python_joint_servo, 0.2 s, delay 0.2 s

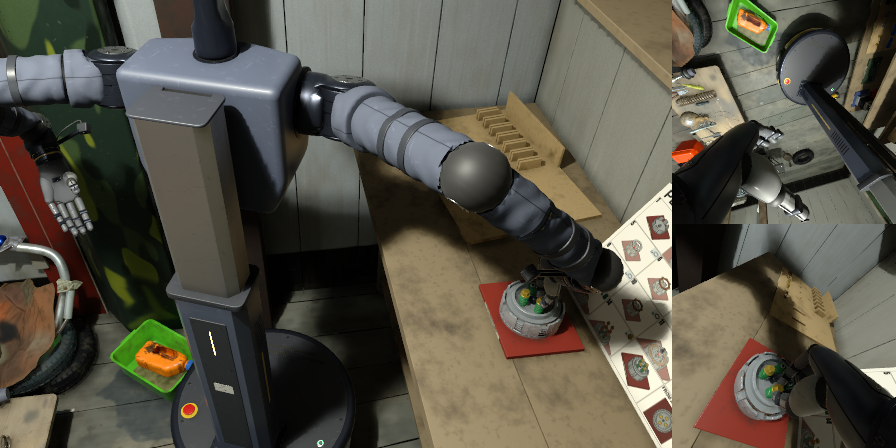R joints 71 138 -124 85 -17 53 65, 17 -638 897, 0 0 -100, 96 27 0, 1, tips 16 36 125, 17 58 126, 7 45 63, -10 43 56, -22 42 51. L joints 75 122 -126 118 105 -81 37, 11 377 912, -63 -77 -9, -1 -11 99, 96, tips 15 12 123, 21 -106 124, 4 -106 125, -13 -107 122, -28 -104 102. Torso joints 732. Base. Camera -802 -437 1798, 70 19 -69, 25 -97 -1
right.servo_j([1.241, 2.405, -2.158, 1.485, -0.303, 0.922, 1.142])
right.gripper.move(0.001)
right.move_thumb(0.016, 0.036, 0.125)
right.move_index(0.017, 0.058, 0.126)
right.move_middle(0.007, 0.045, 0.063)
right.move_ring(-0.010, 0.043, 0.056)
right.move_little(-0.022, 0.042, 0.051)
left.servo_j([1.316, 2.135, -2.204, 2.063, 1.841, -1.420, 0.646])
left.gripper.move(0.096)
left.move_thumb(0.015, 0.012, 0.123)
left.move_index(0.021, -0.106, 0.124)
left.move_middle(0.004, -0.106, 0.125)
left.move_ring(-0.013, -0.107, 0.122)
left.move_little(-0.028, -0.104, 0.102)
torso.move(0.732)
base.move(0.000, 0.000, 0.000)

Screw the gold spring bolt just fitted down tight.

right.servo_j([1.248, 2.241, -2.125, 1.316, -0.490, 1.274, 0.781])
right.gripper.move(0.007)
right.move_thumb(0.016, 0.031, 0.125)
right.move_index(0.016, 0.063, 0.126)
right.move_little(-0.021, 0.042, 0.050)
left.servo_j([1.315, 2.136, -2.203, 2.062, 1.842, -1.421, 0.645])
